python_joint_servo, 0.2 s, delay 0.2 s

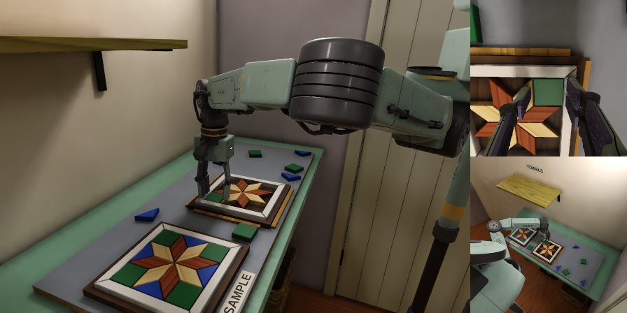R joints -66 107 95 113 77 79 -136, 671 75 807, 0 0 -100, 100 1 0, 51. Torso joints 598. Base. Camera 371 670 1164, 36 -86 -37, -92 -39 2
arm.servo_j([-1.154, 1.860, 1.665, 1.980, 1.337, 1.376, -2.374])
arm.gripper.move(0.051)
torso.move(0.598)
base.move(0.000, 0.000, 0.000)

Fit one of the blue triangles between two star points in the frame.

arm.servo_j([-1.156, 1.868, 1.653, 1.978, 1.324, 1.385, -2.366])
